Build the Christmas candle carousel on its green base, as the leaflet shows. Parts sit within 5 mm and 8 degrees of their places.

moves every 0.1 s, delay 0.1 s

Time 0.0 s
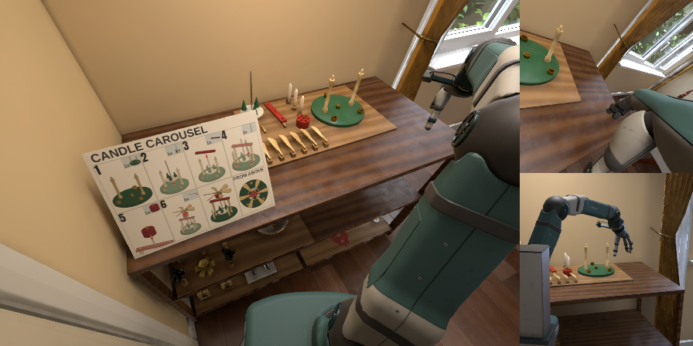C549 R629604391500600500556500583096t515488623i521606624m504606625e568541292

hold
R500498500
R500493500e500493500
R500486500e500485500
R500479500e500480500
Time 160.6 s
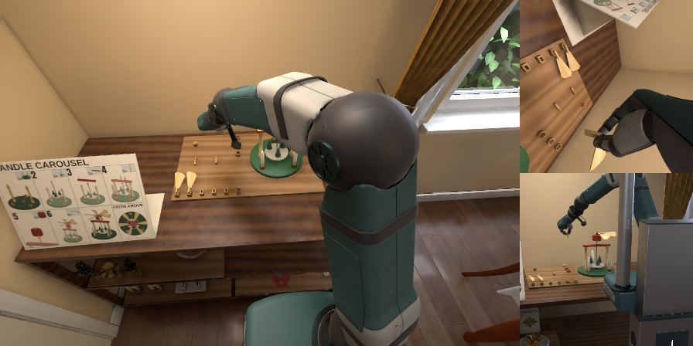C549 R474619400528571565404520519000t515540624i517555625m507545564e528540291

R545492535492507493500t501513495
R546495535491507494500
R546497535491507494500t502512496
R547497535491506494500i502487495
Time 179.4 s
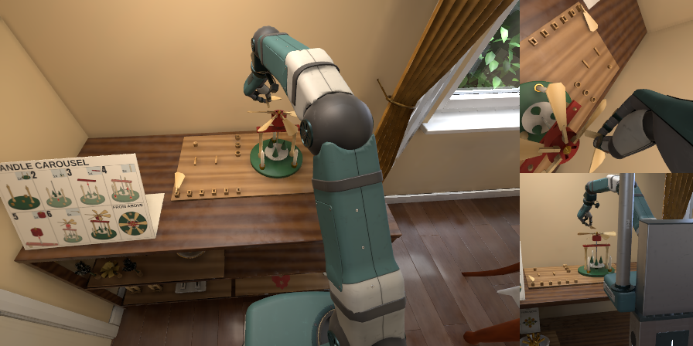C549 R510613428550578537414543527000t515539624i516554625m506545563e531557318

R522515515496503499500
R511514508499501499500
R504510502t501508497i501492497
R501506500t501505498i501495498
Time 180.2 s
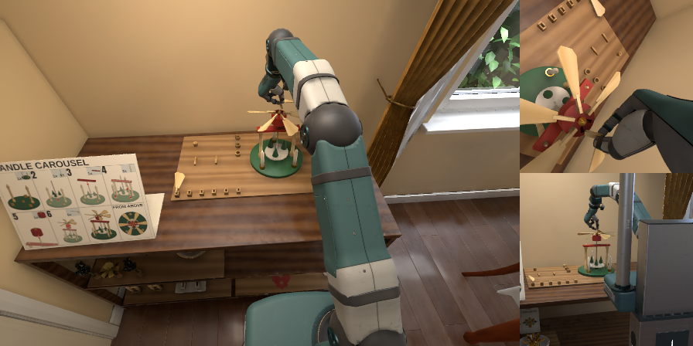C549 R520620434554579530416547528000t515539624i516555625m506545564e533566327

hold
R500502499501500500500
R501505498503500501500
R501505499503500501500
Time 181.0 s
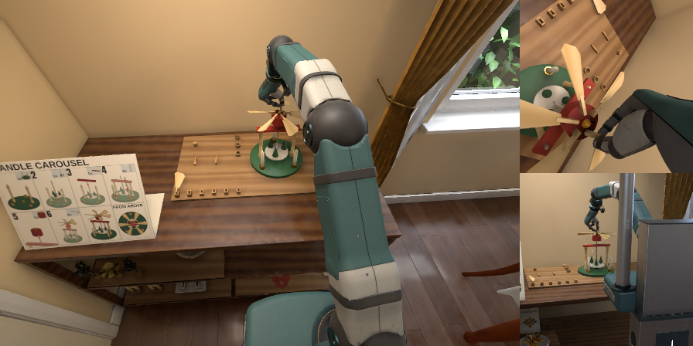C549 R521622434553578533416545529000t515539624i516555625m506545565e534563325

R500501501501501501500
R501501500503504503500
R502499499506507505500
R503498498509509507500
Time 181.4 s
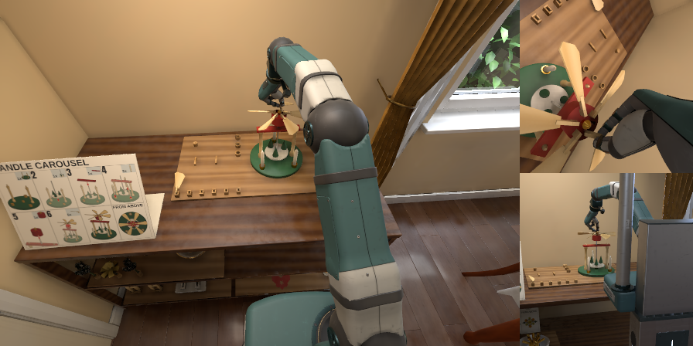C549 R521623435553578534416543533000t515539624i516555625m506545565e534562324

R503498498510511509500
R503499498511511510500
R503499498511511510500t501507498i501494498
R503499497511511510500t501506498i500495499
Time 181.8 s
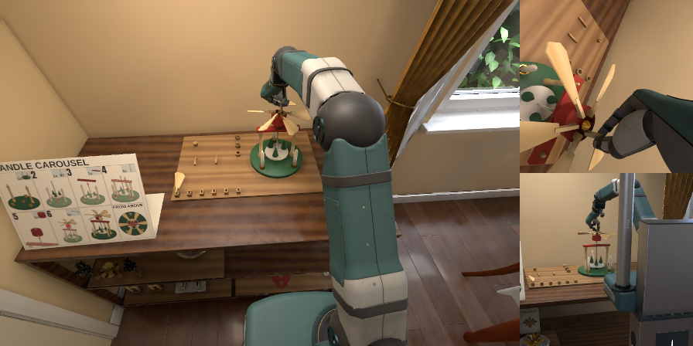C549 R522622434549579537418526551000t515539624i516555625m506545565e536555317

R503499497511510511500t501507498i501494498
R503500496511508509500t501508497i501492497m500500499
R502501496512505507500t502509497i502490497
R500501495513499501500t501505498i501495498
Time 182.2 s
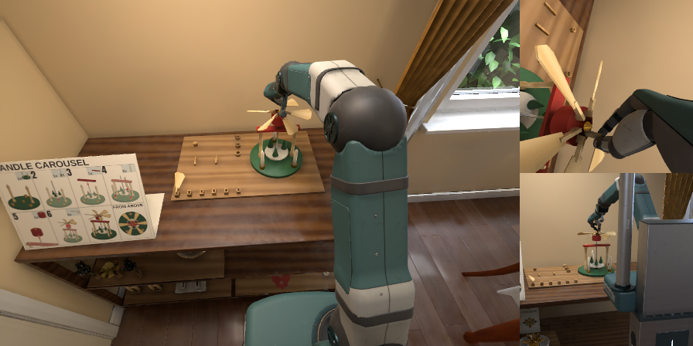C549 R523622433542580544424504565000t515539624i516555625m506545564e538549311

R499502495513494495500
R499503495512493493500m500500501
R499502496511494493500
R499502497507496495500m500499501
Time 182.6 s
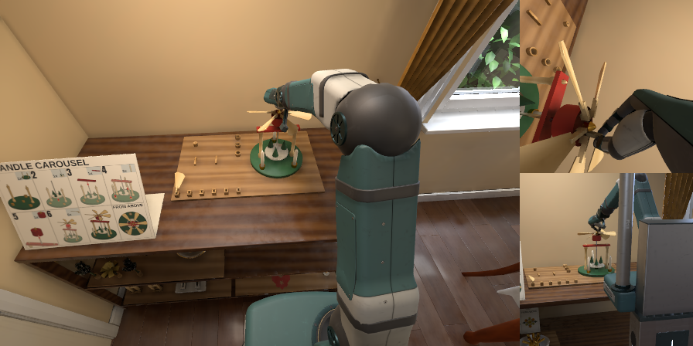C549 R523622432542568560421495561000t515539624i517555625m506545564e538546307

R500502499503498498500
hold
R501501500500500500500
hold
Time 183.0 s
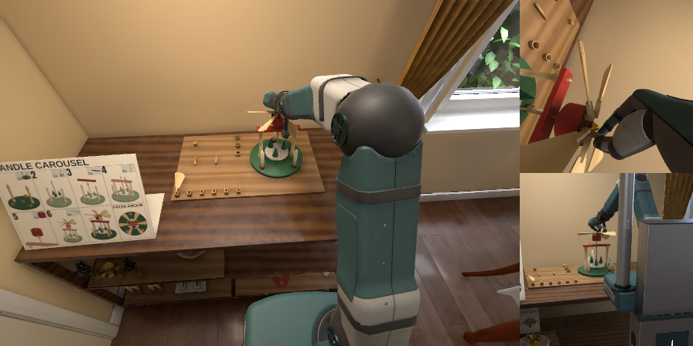C549 R523623431543562566419494558000t515539624i517555625m506544565e538545306

hold
R500501500501500500500
R500502500502500501500
R501502500500501502500
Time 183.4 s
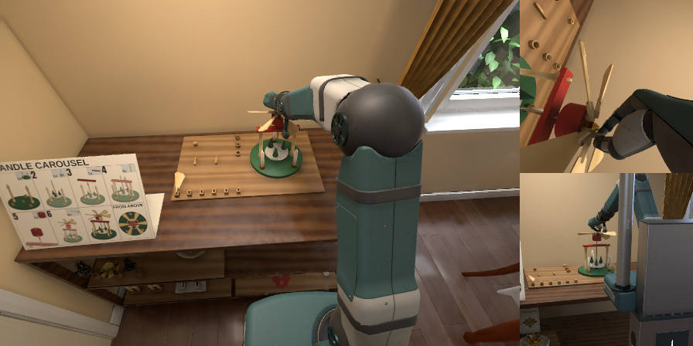C549 R523623431543561566419494558000t515539624i517555625m506544565e538545306

R501502500497502503500
R501500501493504506500
R501498502489506508500
R502498501488508510500
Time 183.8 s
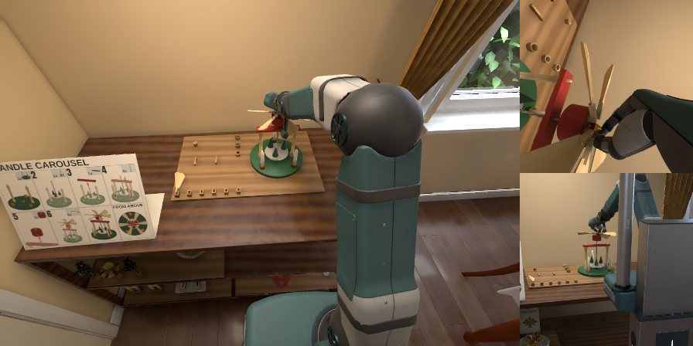C549 R523624431542566562421492561000t515539624i517555625m506544565e538546307

R502498501488509510500
R502498501489510510500
R502498501490510511500
R502499501490511511500
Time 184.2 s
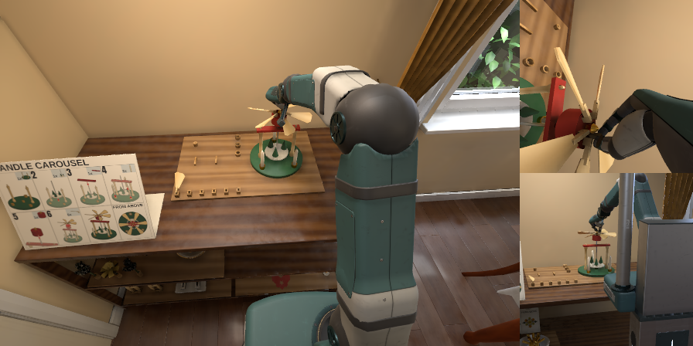C549 R524624431537582544431493572000t515539624i517555625m506544565e539547308

R502499501491511511500
R503500501492512511500
R503501500492512511500
R503501500493513511500
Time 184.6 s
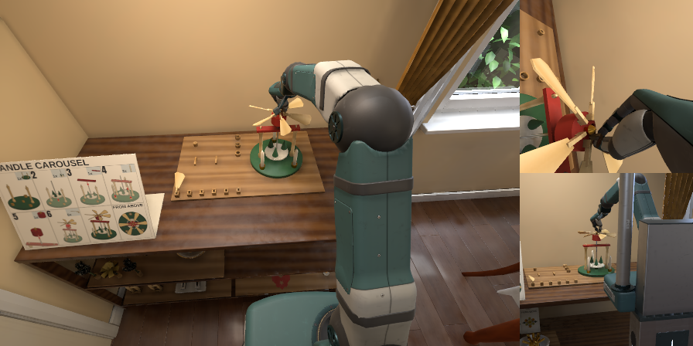C549 R524624431529592526446494584000t515539624i517555625m506544565e539549311

R502501500494513511500
R502501499495513510500
R503502499496513510500
R503502499496514511500
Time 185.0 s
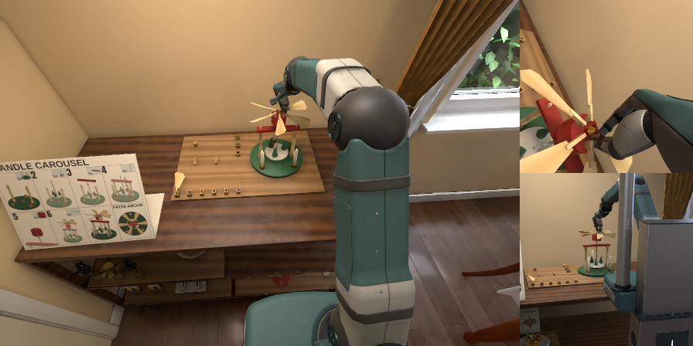C549 R525624430517598512464495593000t515539624i517555625m506544565e540551313

R503502499496514511500
R503502498497514511500
R503501498498514511500
R502500498499514510500
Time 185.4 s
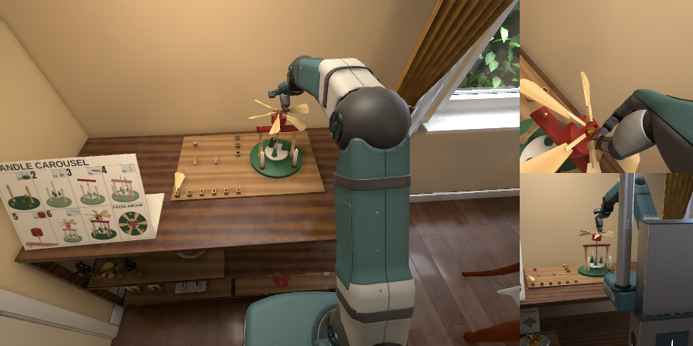C549 R525625429502600504486496599000t515539624i517555625m506544565e541551314

R502500498499513510500
R502500498500512509500
R502501498500510508500
R501500498500509507500
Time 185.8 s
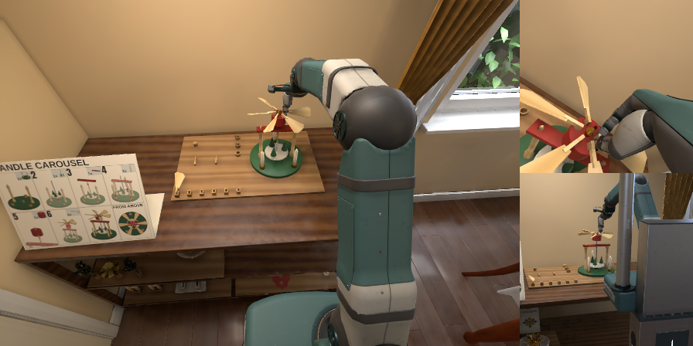C549 R526625428488599504507497600000t515539624i517555625m506544565e541550312

R501500498501508507500
R501500498501507506500
R501500499500506505500
R501501499500505504500
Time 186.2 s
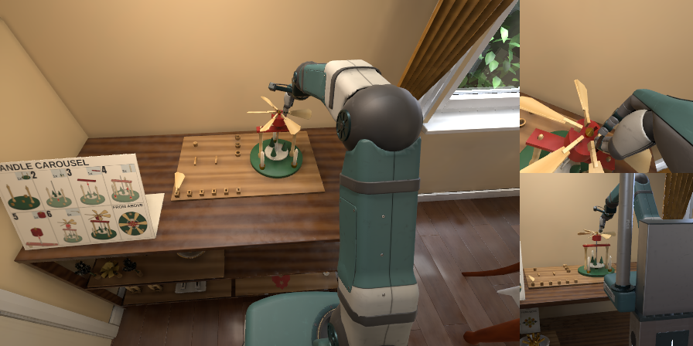C549 R526625427479597507519497598000t515539624i517555625m506544565e542549311

R501500499501504503500
hold
hold
Rt502505499
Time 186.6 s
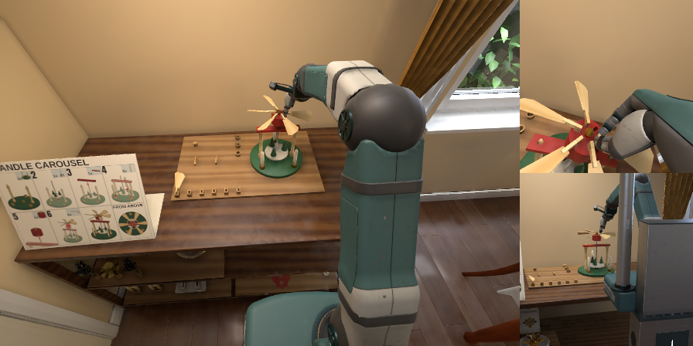C549 R526625427475596509525498597000t515539624i517555625m506544565e542548310

R500500500
hold
hold
Rt501503499i500497499
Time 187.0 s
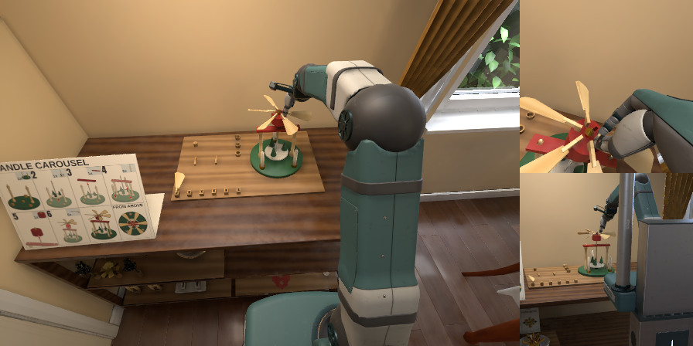C549 R526625427475596509525497597000t516539624i517555625m506544565e542548310

Rt500499500i500499500
Rt500498500i500502500
Rt500497500i500503500
Ri500503500
hold
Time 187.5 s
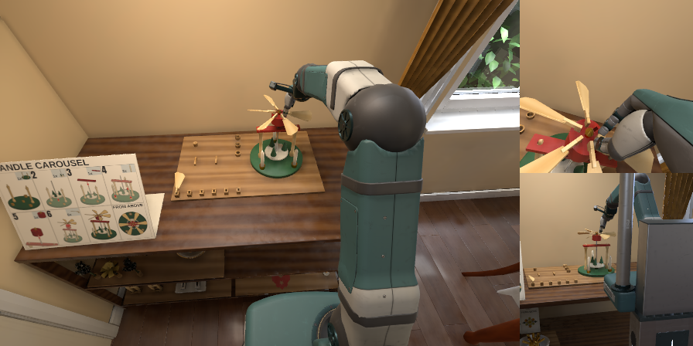C549 R526625427475596509525497597000t515537624i516557625m506544565e542548310

hold
Rt501499500
R500498500t501498500
R500493500
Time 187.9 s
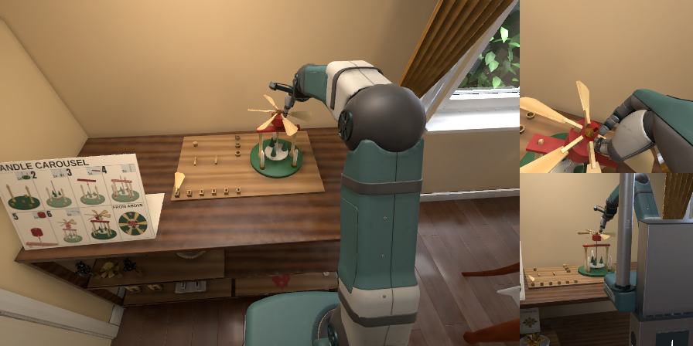C549 R526625427475596509525498597001t516535624i516558625m506544565e542548310

R499486500t499497500i499503500m500499503
R498478499500499499500m500498504
R492479495501495497500i499503500m500498504
R481489489502490495500t500499500m500499504
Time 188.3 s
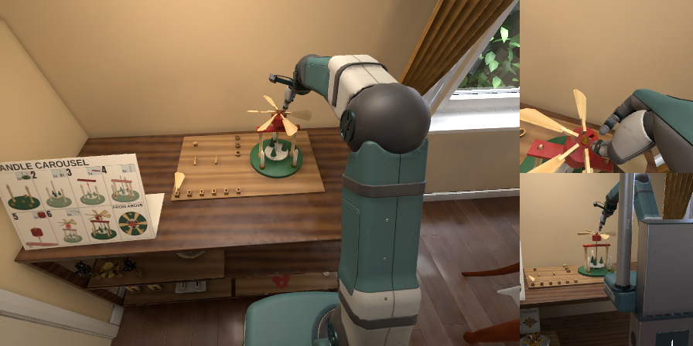C549 R525618427475597509523497597004t515532624i516561625m506543568e542547309

R473497485503487493500m500500502
R469501484503485492500m500500502
R469501483504484492500m500500502
R469503483504485492500
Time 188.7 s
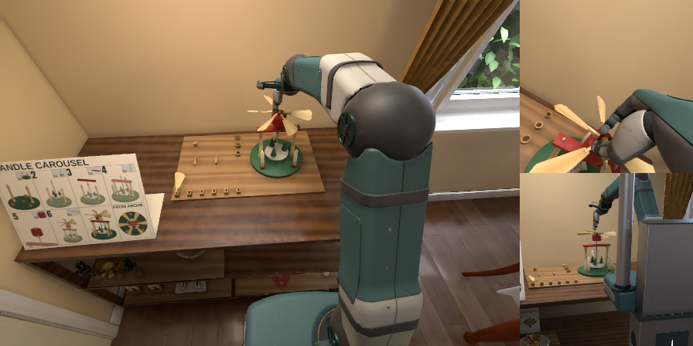C549 R514617421484598509503491600005t515532624i515562625m506542571e540544304

R468505483504485492500m500501502
R468508483504485492500
R469510483505485492500
R469512482505485492500m500501501
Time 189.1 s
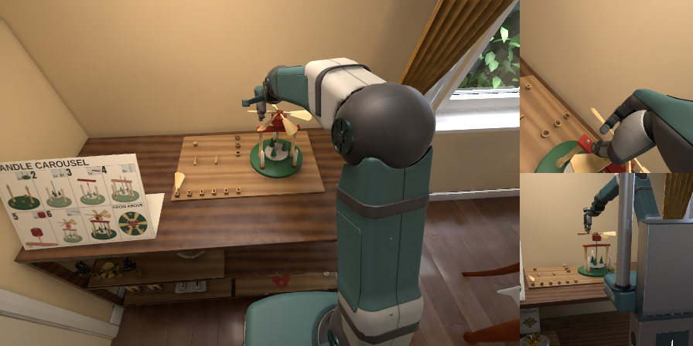C549 R502620413494599514478485596006t515532624i515562625m507543573e536542299

R469515482505485492500
R469517483505485492500
R469519483505485493500
R469520482506485493500
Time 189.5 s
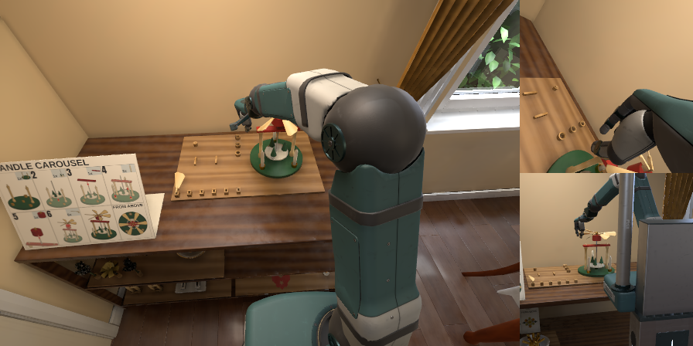C549 R489626406502598521455482587006t515532624i515562625m507543574e533541297

R469521482506485493500
R469521482506485492500
R469521482506485493500
R470521482507485493500
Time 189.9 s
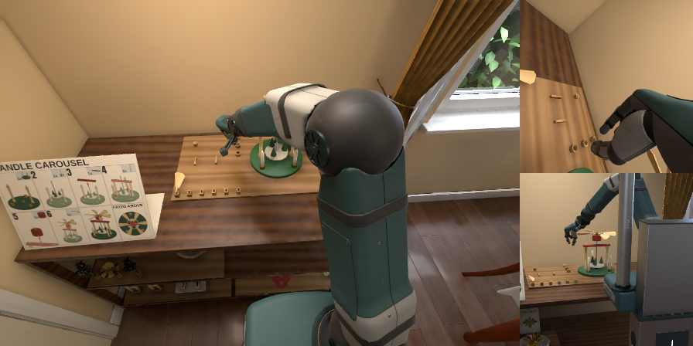C549 R476636399507595531434481573006t515532624i515562625m507543574e528542297

R470522482507485493500
R470522482507485493500
R470521482508485493500
R470522481508486494500
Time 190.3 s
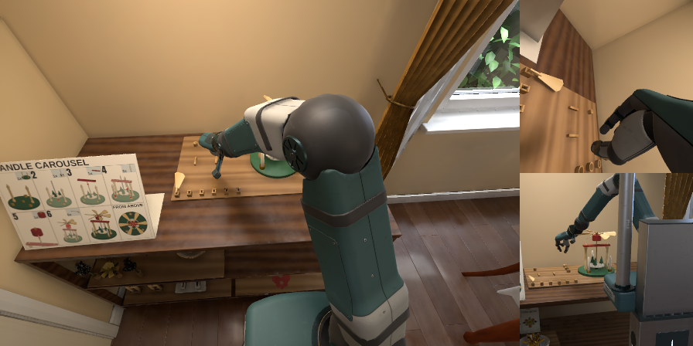C549 R464645392509589544417482554006t515532624i515562625m507543574e522545299

R470522481508486494500
R469522481508486493500
R469522481508486493500
R470522481509486494500
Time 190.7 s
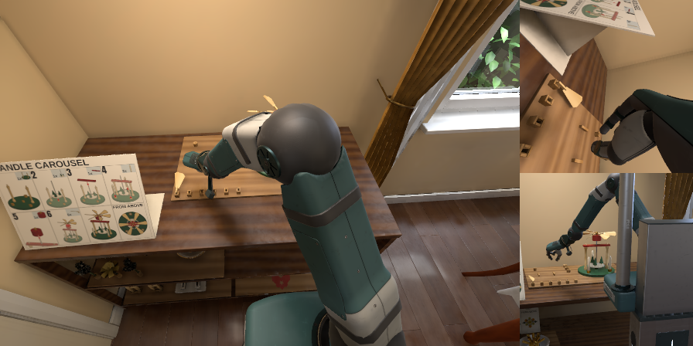C549 R451654385507582556406486532006t515532624i515562625m507543574e515549301

R470522481509486494500
R470523480509486494500
R470523481510486494500
R471522482510487495500
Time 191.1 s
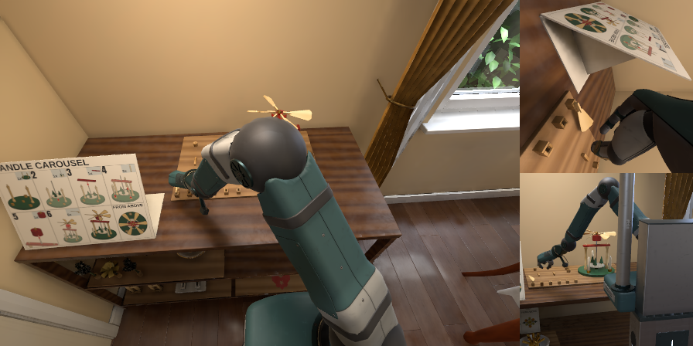C549 R438664377502573568401493510006t515532624i515562625m507543574e506555302

R474519483508489496500
R479516485507490496500
R484512489505493497500
R489507493503496499500
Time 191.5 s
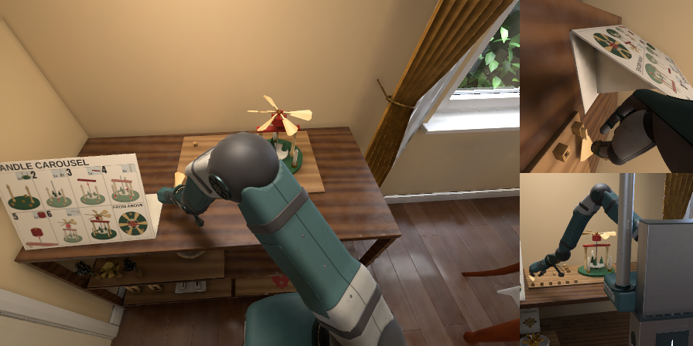C549 R428671371495565576400499493006t515532624i515562625m507543574e498561303

R494504495502497499500
hold
hold
hold
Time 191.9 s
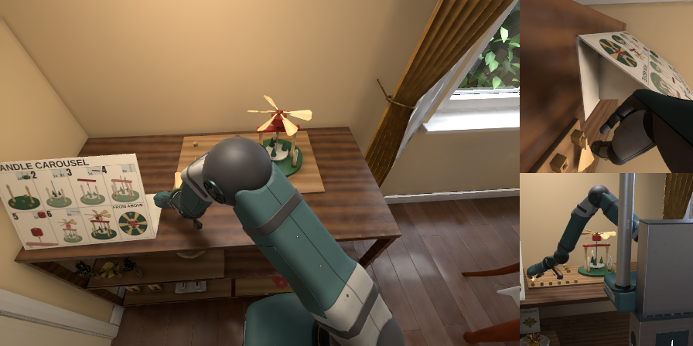C549 R426673370493563578400501490006t515532624i515562625m507543574e495563303

R499502502
R499505505500501500500
R498510509
R496513512500501500500
R496513513500501500500
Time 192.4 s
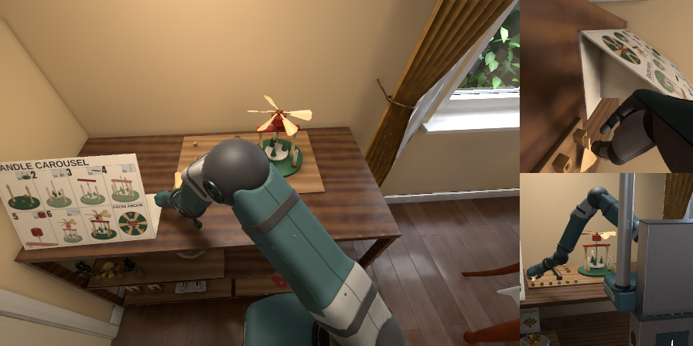C549 R425675372493563578400501491006t515532624i515562625m507543574e494566304

R497512512500501501500
R499509509500501501500
R500505506
R500502502500500500500
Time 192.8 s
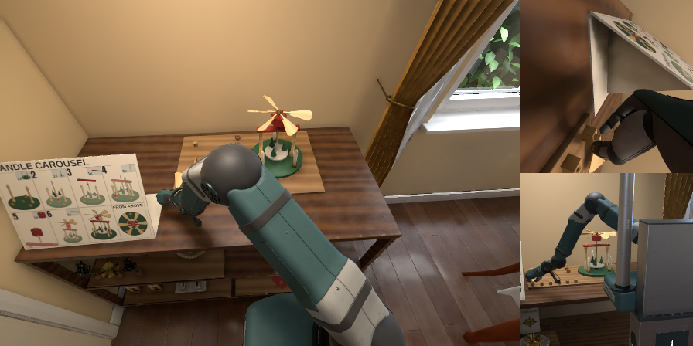C549 R424680377495563578400500493006t515532624i515562625m507543574e492571308

hold
Rt500504500i501495500
hold
Rt500504500i501495500
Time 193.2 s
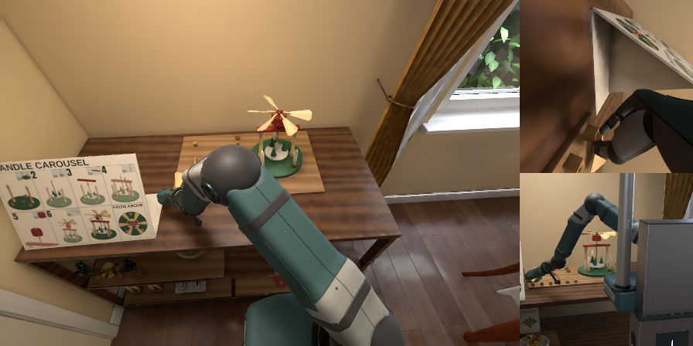C549 R424681378495563578400500493003t515534624i516560626m507543574e492572308

Rt500504500i499500500
hold
Rt500504500
Rt500504500
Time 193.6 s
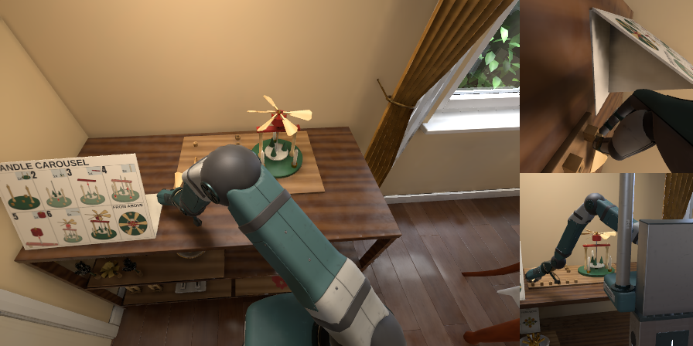C549 R424681378495563578400500493000t515537624i516559626m507544574e492572308

Rt500504500
R500500501t500501499i500498499
Rt501504498i501494498m500500499
Rt501506498i501493498m500500497
hold
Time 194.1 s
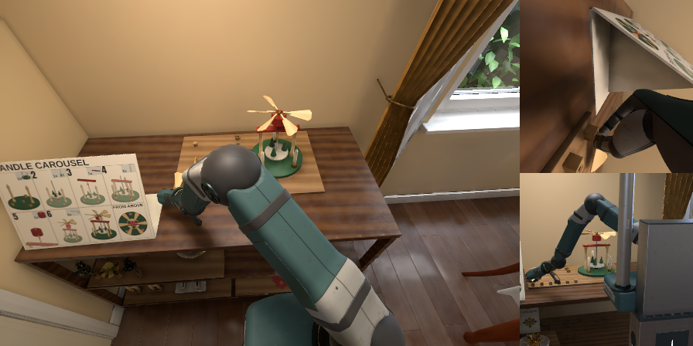C549 R424681378495563578400500493000t515539624i516557625m507544574e492572308

Rt500503499i500498499m500500497
Rm500500497
Rm500500497
R500499500t501504499i501496500m500500497
R500496500i501496499
R500490500t501505499m500500498
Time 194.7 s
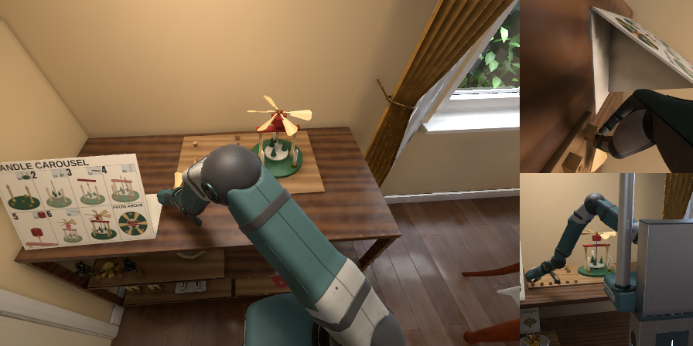C549 R424681378495563578400500493000t515539624i516556625m507544568e492572308

R502483501i500496498m500500498
R505477502500501499500
R512471507499502498500
R520467512498503496500
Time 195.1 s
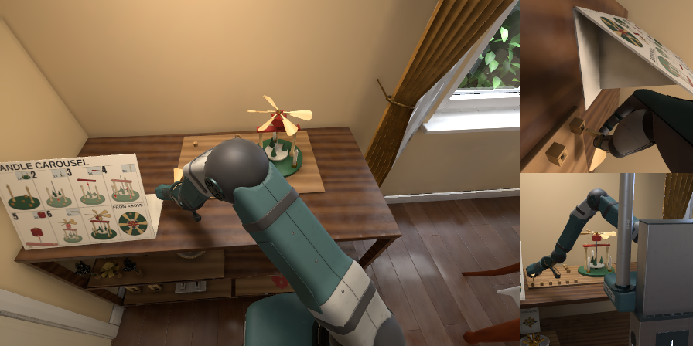C549 R425672379496563578400501494000t516540624i516556625m507544566e495567306

R525463515497504496500
R527459517497505496500
R529459518497505495500t500506498i501494499m500501499
R530458519497505495500t500508497i501493498m500501498
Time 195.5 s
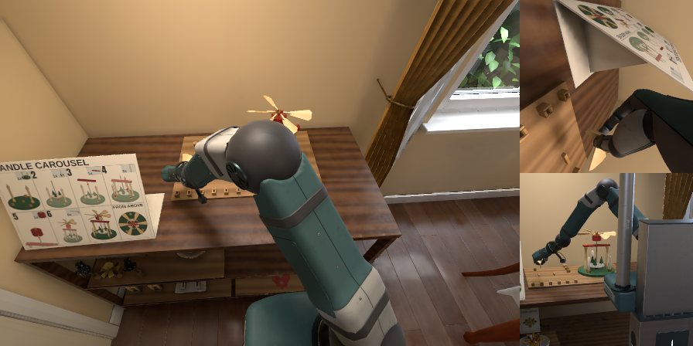C549 R436656385504566575400507500000t515540624i516556625m507544566e504556303

R529458519497505495500t500509497i501491497m500501498
R529458518497505495500t501510496i502490496m500500498
R530458518496505495500t501511496i502489496
R530458519496505496500i502489496
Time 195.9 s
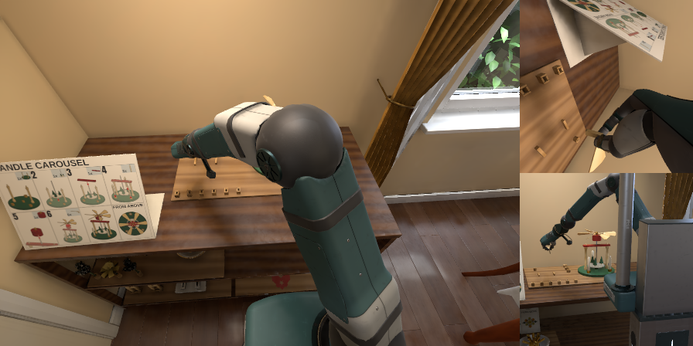C549 R449638392514569571401514506000t515541624i516556625m507545564e515548298

R529459519497505496500
R530459519496505496500
R532461520496505495500t501510496i501490496
R535464522496505495500t501509497i501491497
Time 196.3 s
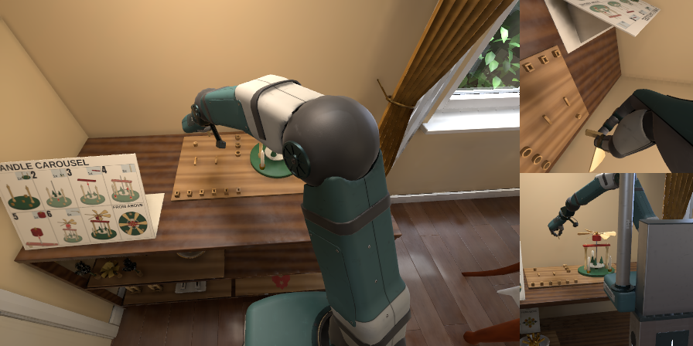C549 R461620400524571566403521512000t515541624i516556625m507545563e522543296

R539472524495506495500t502510496i502490496
R542478526494507495500t502511496i502489496
R545487528493507495500
R546495529493507495500
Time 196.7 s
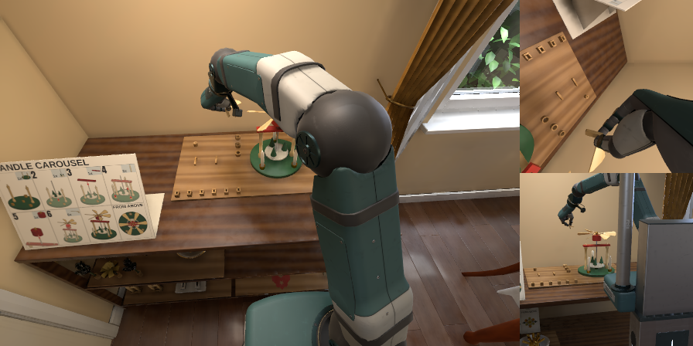C549 R478609410535574557406530519000t515541624i516555625m507545563e526543298

R547501529493507495500
R547505529493507495500
R547508529493507496500
R547508529493506496500
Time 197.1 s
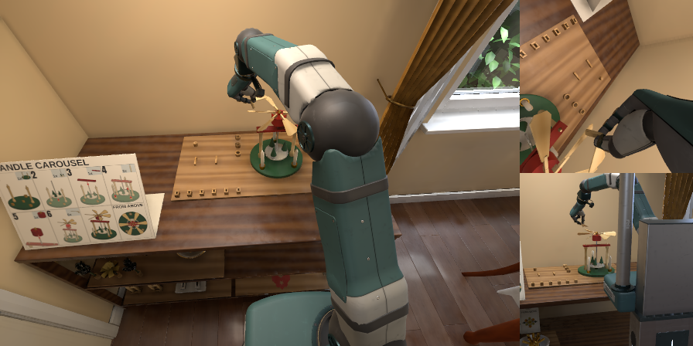C549 R498610421546577544411539524000t515541624i516555625m507545563e528549309

R545508527493506496500
R542508525494505497500
R533513519495504498500
R523517513497503499500
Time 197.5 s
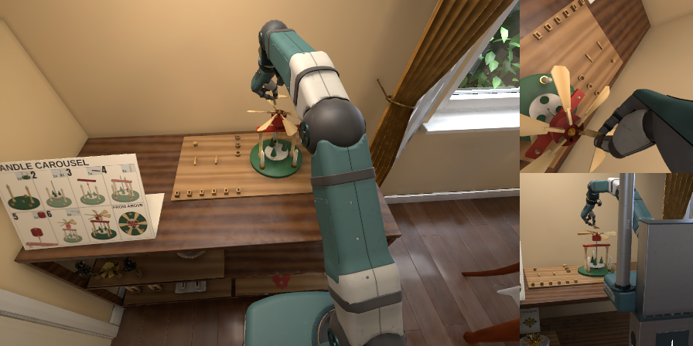C549 R516613432552579532415545527000t515541624i516555625m507545563e532561322

R512515507499501499500
R505511502t501507498i501493498
R501506500t501504499i501496499
Rm500500501
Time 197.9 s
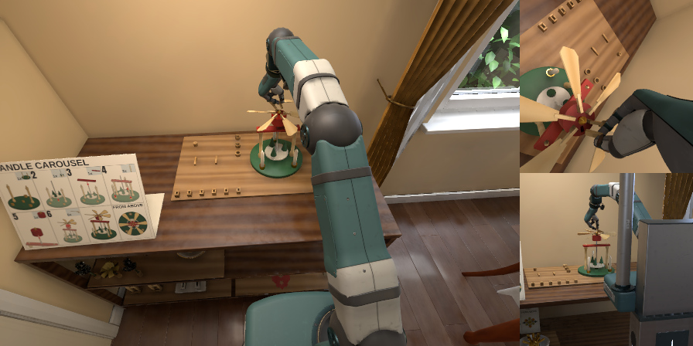C549 R521620434554579530416547527000t515540624i516556625m507545563e534566327

hold
hold
R500501500502501501500
R501503499504502501500
